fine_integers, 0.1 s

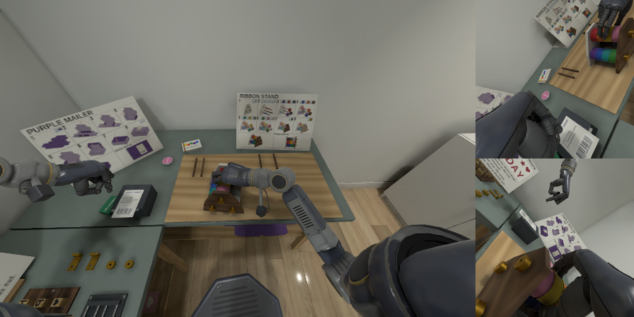R 462 -12 128, 42 33 -84, 23 86 45, 51, tips 16 12 125, 24 78 125, 7 77 125, -10 43 56, -22 42 51. L 435 350 211, -1 1 -100, -82 57 1, 0, tips 21 -44 80, 18 -48 125, 6 -44 75, -10 -40 66, -23 -38 59. Base. Camera 111 -11 640, 67 -10 -73, -15 -99 0
46151,-1186,12772,4585,26610,5748,5092,1557,1196,12463,2352,7837,12542,682,7739,12497,-975,4294,5602,-2173,4208,5064,43505,34961,21078,14515,-27816,-191,0,2132,-4421,8014,1766,-4766,12453,588,-4359,7475,-979,-4029,6596,-2269,-3850,5942,0,0,0

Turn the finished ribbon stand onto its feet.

46138,-1183,12723,4590,26638,5736,5967,1559,495,12414,2351,8588,12541,684,8490,12497,-981,4205,5751,-2155,4110,5258,43497,34958,21090,14514,-27814,-191,0,2097,-4387,7978,1678,-4820,12503,589,-4360,7467,-1021,-4053,6560,-2268,-3850,5935,-1,-4,-2
